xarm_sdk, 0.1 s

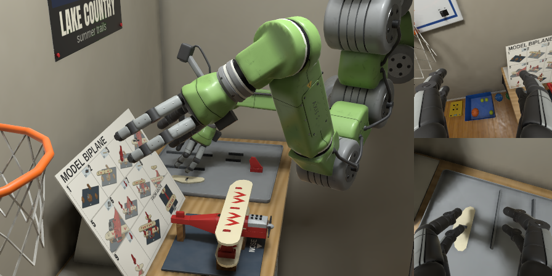R 614 -101 60, 55 9 -83, 40 -90 17, 74, tips 18 -45 146, 18 44 146, -18 44 146, -18 -45 146. L 339 545 410, 78 21 -58, 8 -97 -24, 126, tips 18 74 147, 18 -74 147, -18 -74 147, -18 74 147. Base. Camera -54 1204 715, 38 -85 -37, -91 -40 -2
right.set_servo_cartesian([614.3, -101.5, 60.4, 168.5, -31.7, 30.1])
right.set_gripper_position(497)
right.move_thumb(18.3, -45.3, 146.1)
right.move_index(18.4, 44.4, 145.8)
right.move_middle(-18.4, 44.4, 145.7)
right.move_ring(-18.4, -44.9, 146.3)
left.set_servo_cartesian([338.6, 544.9, 409.6, -158.0, -51.0, -12.5])
left.set_gripper_position(850)
left.move_thumb(18.4, 74.0, 146.6)
left.move_index(18.4, -74.1, 146.5)
left.move_middle(-18.4, -74.1, 146.5)
left.move_ring(-18.4, 74.1, 146.5)
base.move(0.0, 0.0, 0.0)

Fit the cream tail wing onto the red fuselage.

right.set_servo_cartesian([604.3, -86.5, 64.3, 176.4, -18.2, 20.3])
right.set_gripper_position(355)
right.move_thumb(18.3, -34.3, 134.0)
right.move_index(18.4, 31.4, 130.8)
right.move_middle(-18.4, 31.4, 130.7)
right.move_ring(-18.4, -32.9, 132.3)
left.set_servo_cartesian([338.8, 545.2, 409.3, -158.0, -51.0, -12.5])
base.move(0.1, 0.1, 0.0)
